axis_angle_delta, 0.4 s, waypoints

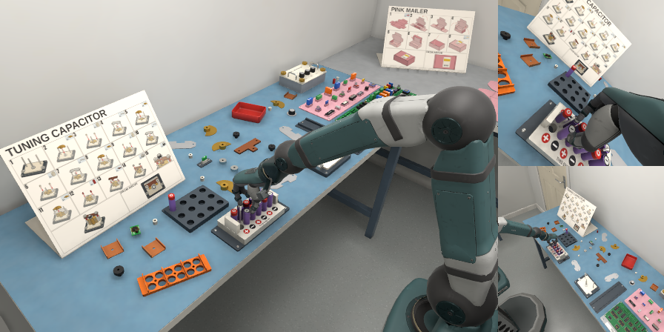R 569 -78 86, 0 0 -100, 98 -18 0, 15, tips 15 26 124, 15 68 126, 6 43 70. Base. Camera 183 582 797, 40 -69 -60, -85 -52 3

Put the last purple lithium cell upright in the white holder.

position: 2.9 0.9 2.2; rotation: 0.09 0.03 1.00 1.1; gripper: 1.3; thumb: 0.0 0.1 0.0; index: 0.0 -0.2 0.0; middle: 0.0 0.0 0.5
